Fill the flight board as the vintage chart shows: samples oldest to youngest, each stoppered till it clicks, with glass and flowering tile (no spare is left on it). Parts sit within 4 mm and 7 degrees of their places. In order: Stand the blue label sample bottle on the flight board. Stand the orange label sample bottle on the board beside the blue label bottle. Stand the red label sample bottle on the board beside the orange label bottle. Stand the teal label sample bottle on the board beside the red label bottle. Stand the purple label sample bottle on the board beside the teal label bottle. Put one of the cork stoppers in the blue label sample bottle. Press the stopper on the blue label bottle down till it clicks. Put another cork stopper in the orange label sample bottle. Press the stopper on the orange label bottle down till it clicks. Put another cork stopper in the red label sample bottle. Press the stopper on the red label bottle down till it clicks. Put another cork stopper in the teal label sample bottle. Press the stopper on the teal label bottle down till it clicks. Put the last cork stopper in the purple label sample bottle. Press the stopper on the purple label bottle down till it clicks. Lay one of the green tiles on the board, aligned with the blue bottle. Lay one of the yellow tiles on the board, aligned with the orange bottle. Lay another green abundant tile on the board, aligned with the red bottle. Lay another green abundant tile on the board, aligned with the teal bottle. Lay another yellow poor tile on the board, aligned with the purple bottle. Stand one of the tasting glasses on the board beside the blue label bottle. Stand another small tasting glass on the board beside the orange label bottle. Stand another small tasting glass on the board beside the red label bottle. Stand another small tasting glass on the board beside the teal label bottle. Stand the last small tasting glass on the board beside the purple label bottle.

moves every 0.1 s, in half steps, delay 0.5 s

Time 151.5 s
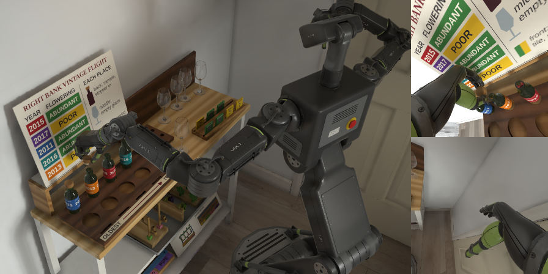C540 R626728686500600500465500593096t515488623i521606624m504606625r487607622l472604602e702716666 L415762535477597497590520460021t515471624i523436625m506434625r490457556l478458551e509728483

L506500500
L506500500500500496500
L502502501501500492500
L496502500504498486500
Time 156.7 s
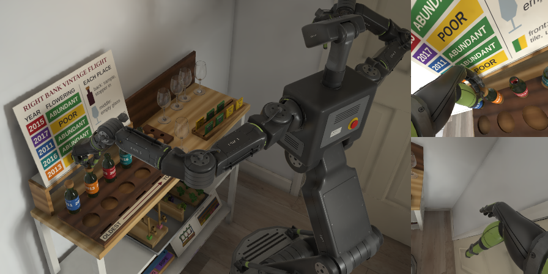C540 R628728686500600500465500593096t515488623i521606624m504606625r487607622l472604602e702716666 L415767535496600502592504461003t514460622i523439625m506445622r490460561l479461555e504726488

L506470507t500506502i500498501m500498502r500500507l500501506
L512462514500502500500t500511502i500492501m500492501
L524468530500508500500t500518501i500484501m500485501
L536478548500512500500r500500502l500500502
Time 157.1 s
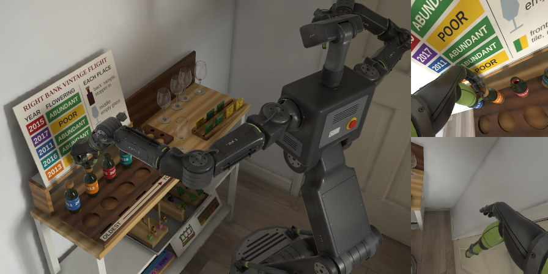C540 R626728686500600500465500594096t515488623i521606624m504606625r487607622l472604602e702716666 L414767535498600501592503461005t515461623i524441625m506442624r490459558l479460553e504726488

L549490564500520500500e505508498
L559496577500528500500
L564500581500534500500
L562502580501536498500
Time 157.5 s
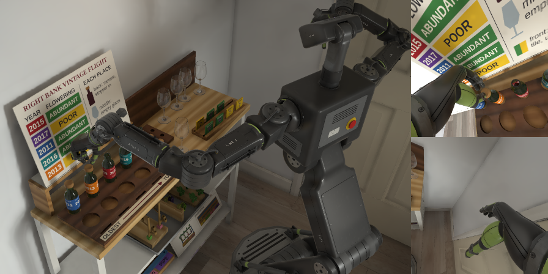C540 R626728686500600500465500594096t515488623i521606624m504606625r487607622l472604602e702716666 L416761536497600501592503460019t515469625i524436625m506436625r490460564l479461558e504726488

L559502577501536498500
L558502574503538499500
L555502571502538501500
L553502570500538500500
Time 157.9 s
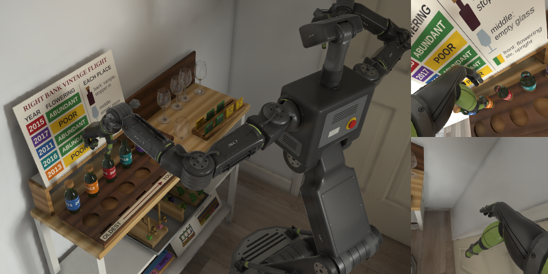C540 R626728686500600500465500593096t515488623i521606624m504606625r487607622l472604602e702716666 L427759551497600501583503445042t515482625i524425626m506425626r490460566l479461559e504726487

L554504568501538498500
L555504571501538498500
L558508574500538500500
L558514574500536500500
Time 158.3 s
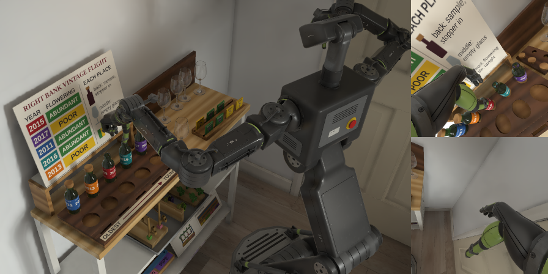C540 R626728686500600500465500593096t515488623i521606624m504606625r487607622l472604602e702716666 L439760567498600502565503424042t515482625i524424626m506425626r490460566l479461559e502725490

L555534571501530498500
L549556564503524499500
L543576553502520501500
L538586544500514500500
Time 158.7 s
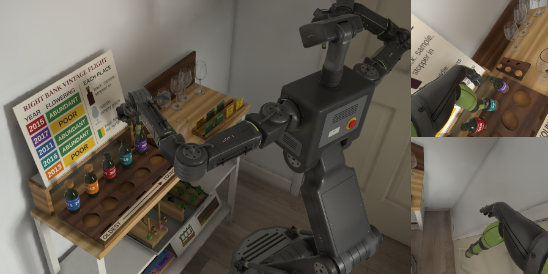C540 R626728686500600500465500594096t515488623i521606624m504606625r487607622l472604602e702716666 L451762583499600502540503409042t515482625i524424626m506425626r490460566l479461559e497723496

Re501500498 L529582534500510500500e484500532
L523576527502506501500
L515558517502504501500
L511546509
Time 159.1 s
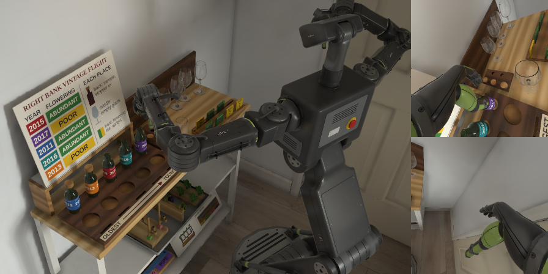C540 R626728687500600500465500594096t515488623i521606624m504606625r487607622l472604602e702716666 L462771598499600503520503402042t515482625i524424626m506425626r490460566l479461559e493723503

L505522504
hold
hold
hold
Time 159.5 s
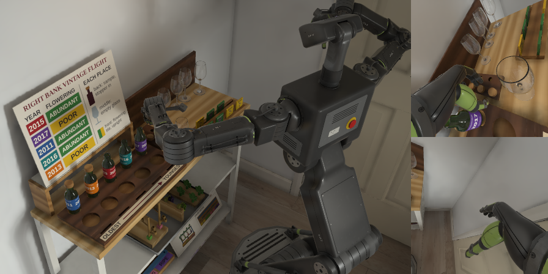C540 R626728687500600500465500594096t515488623i521606624m504606625r487607622l472604602e702716666 L468789605500600503513503401042t515482625i524424626m506425626r490460566l479461559e489724510

hold
hold
hold
L502498496
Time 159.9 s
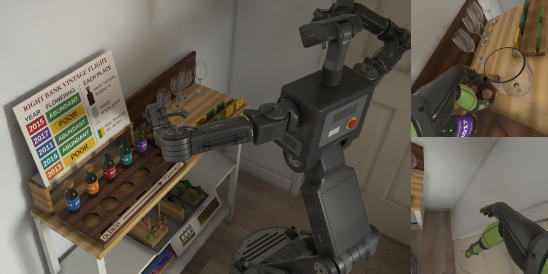C540 R626728687500600500465500594096t515488623i521606624m504606625r487607622l472604602e702716666 L468794606500600503512503401042t515482625i524424626m506425626r490460566l479461559e489724511

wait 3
L500504500
L502510501
L502518501
L502522501
L503522499
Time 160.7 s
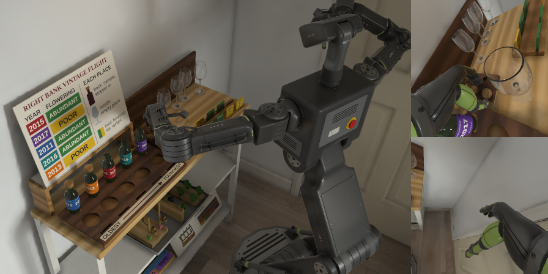C540 R626728687500600500465500594096t515488623i521606624m504606625r487607622l472604602e702716666 L468794606500600503512503401042t515482625i524424626m506425626r490460566l479461559e489724511

L501518498t500493500i500507500m500507500
L501512498t500487500i500513500m500513500
L501506498t500487500i500513500m500513500
Lt500497499i500503499m500502499
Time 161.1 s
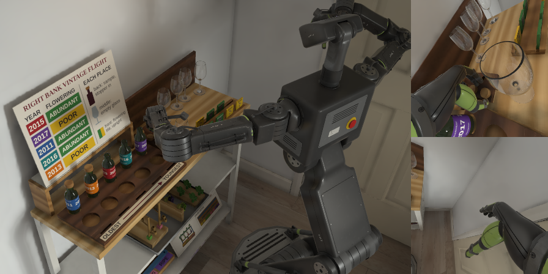C540 R626728687500600500465500593096t515488623i521606624m504606625r487607622l472604602e702716666 L468797606500600503512503401042t515482625i524424626m506425626r490460566l479461559e488725512

Lt500493498i499502499m500503498r500500499l500500499
Lt501486496i499505498m500506497r500500497l501500497
Lt501483495i499507498m500509497
Lt501490498i500505499m500506498r500500497l501499497
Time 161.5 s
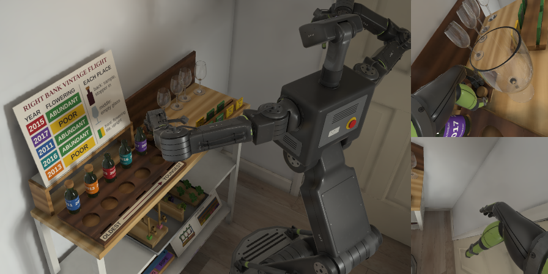C540 R626728687500600500465500593096t515488623i521606624m504606625r487607622l472604602e702716666 L468801606500600503512503401023t515473625i524435626m506435626r490460566l479461559e488725513

Lt500490497i499506498m500507497r500500497l501499498
Ll500500498
Lr500500497l500500498
Lt501488497i499504499m500506498l500500498
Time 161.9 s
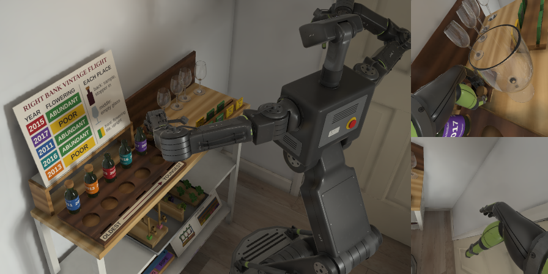C540 R626728687500600500465500593096t515488623i521606624m504606625r487607622l472604602e702716666 L468801606500600503512503401021t515471624i524436625m506435625r490460563l479461557e488726513

Lr500499497l500499498
L503494499
L503480499
L502464496r499499499l500499499
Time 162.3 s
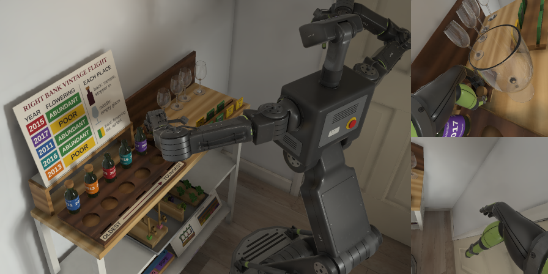C540 R626728687500600500465500594096t515488623i521606624m504606625r487607622l472604602e702716666 L468801606500600503512503401021t515472624i523437625m506435625r490460560l479461554e488725513

L503448484502498501500
L502436468502496501500
L501426452499490502500r500499499l500499499
L494418443501486503500t501487497i500505499m500508498
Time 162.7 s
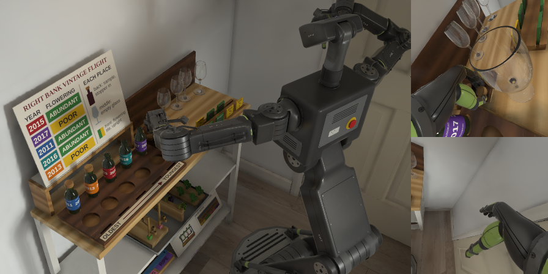C540 R626728687500600500465500594096t515488623i521606624m504606625r487607622l472604602e702716666 L469799606500600503512503401021t515472624i523436625m506435625r491459557l479460552e488725512

L483416437500480504500t501485496i500506498m500508497r500499499
L473420436500474504500t501484495i499507498m499509496
L459432442501470507500
L451448447501466507500e526512470
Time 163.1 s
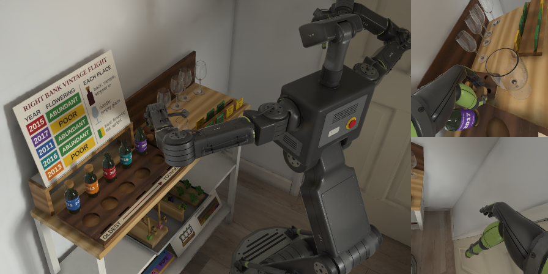C540 R626728687500600500465500593096t515488623i521606624m504606625r487607622l472604602e702716666 L468786600499600503516504401021t515471624i523436625m506435625r490458557l478458551e492724503

L449462452501464507500m500509497e519512480
L448472454501464507500e515512485
L447478456501464509500t501487497i499506499m500508498
L446484458501464509500t500489497i500504499m500507498
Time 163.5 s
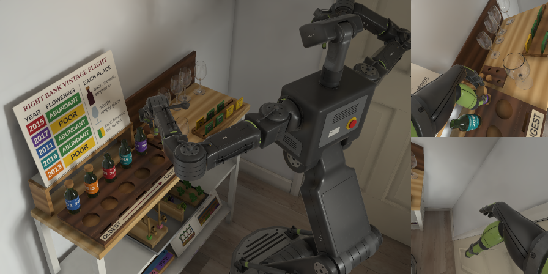C540 R626728686500600500465500594096t515488623i521606624m504606625r487607622l472604602e702716666 L462770587493600504534506406020t515471624i524437625m506435625r490457556l478458551e500724491

L445484455501464509500
L446484453501464509500
L444484448502464510500
L445486444502466510500
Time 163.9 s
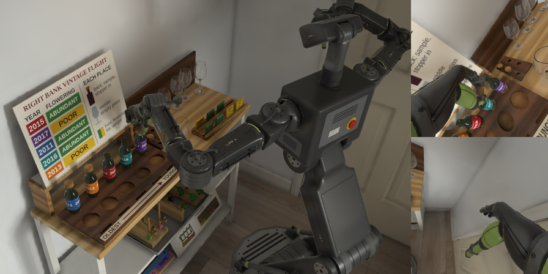C540 R626728686500600500465500593096t515488623i521606624m504606625r487607622l472604602e702716666 L450763576487599503557510419020t515471624i524436625m506435625r490457556l478458551e504727488

L452488443501472507500
L460490451500480504500i499505499m500507497
L470498463498486504500i499504499
L481506477499492502500
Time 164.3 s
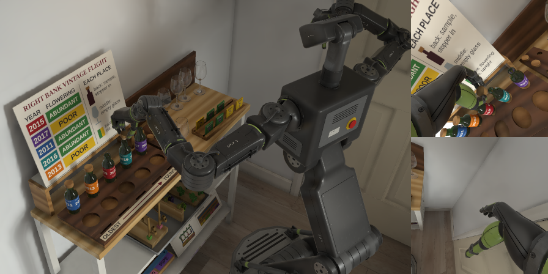C540 R626728686500600500465500593096t515488623i521606624m504606625r487607622l472604602e702716666 L438760566481598500577515437021t515471624i524436625m506435626r490457556l478458551e505727486

L492504488
hold
L502498501499500502500
hold
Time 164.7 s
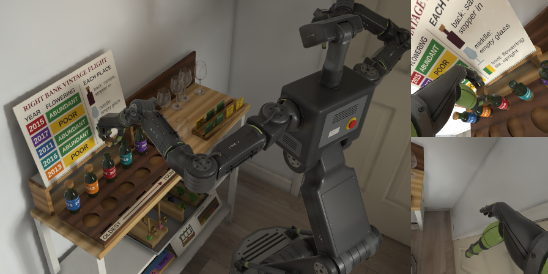C540 R626728686500600500465500593096t515488623i521606624m504606625r487607622l472604602e702716666 L428759555477597497585518451021t515471624i524437625m506435625r490457556l478458551e506727485

hold
hold
hold
hold
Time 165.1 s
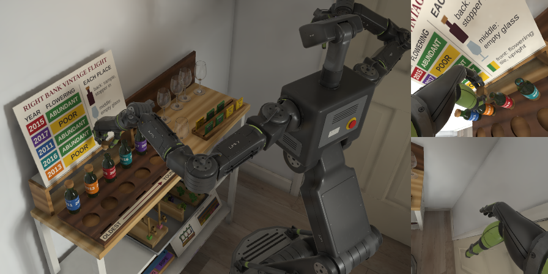C540 R626728686500600500465500594096t515488623i521606624m504606625r487607622l472604602e702716666 L427760554477597497586519452021t515471624i524436625m506435625r490457556l478458551e507727485

L502498501
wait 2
L504510500502500501500
L506522500e506512496
L507526499e507510494
Re497504503 L504522500
L503516499
L502508501
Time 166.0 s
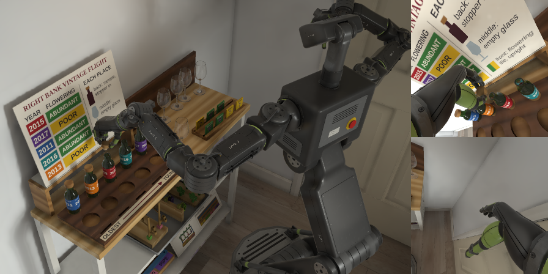C540 R626728686500600500465500593096t515488623i521606624m504606625r487607622l472604602e702716666 L427761554477597497586519452021t515471624i524436625m506435625r490457556l478458551e507727484

L504502502
L506500502
L504500502501500498500
L502502501503500493500
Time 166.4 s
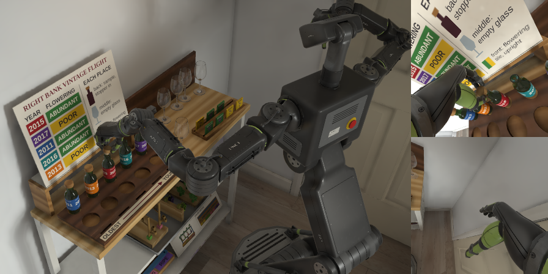C540 R626728686501600500465500594096t515488623i521606624m504606625r487607622l472604602e702717666 L428766554477597497586519453021t515471624i524436625m506435625r490457556l478458551e508728484

L496502498504500484500
L493502497504500480500
hold
L500500500502500496500
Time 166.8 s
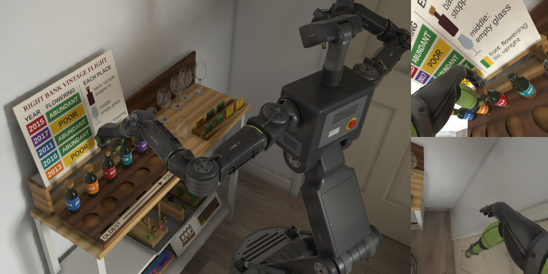C540 R626728686500600500465500594096t515488623i521606624m504606625r487607622l472604602e702717666 L428767554477597498586519453021t515471624i524436625m506435625r490457556l478458551e508728483

hold
hold
L500500500500500494500t501486496i499506498m500508497
L496504500501500487500l500500501
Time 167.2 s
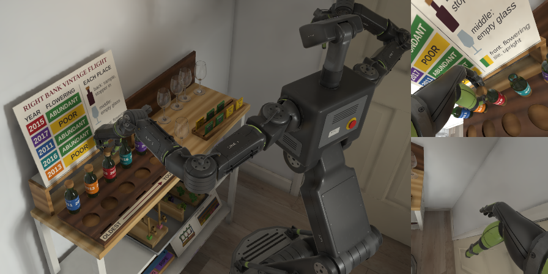C540 R626728686500600500465500593096t515488623i521606624m504606625r487607622l472604602e702717666 L427768554488599500588511453021t515471624i524436625m506435625r490457556l478458551e506727485

L496502500502500490500t500495499i500502500m500503499l500500501
L500496500t500501500i500499500m500499500l500500499
L503488499t500503500i500496500m500497500l500500499
L503482499t500505500i500495500m500495500
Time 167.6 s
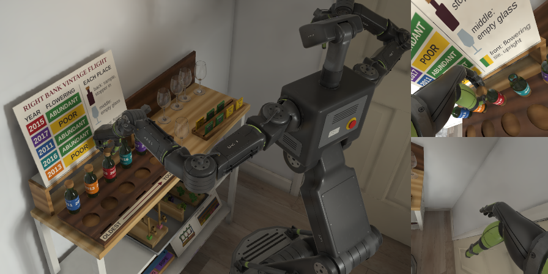C540 R626728686500600500465500594096t515488623i521606624m504606625r487607622l472604602e702717666 L427768554490599501588509453020t515471624i524437625m506435625r490457556l478458551e505727486

L501480498499500497500
L499480497500500496500t500502500i500497500m500498500r500502502l500500501
L499488497500500496500r500501504l501502505
Lr500503505l502503505
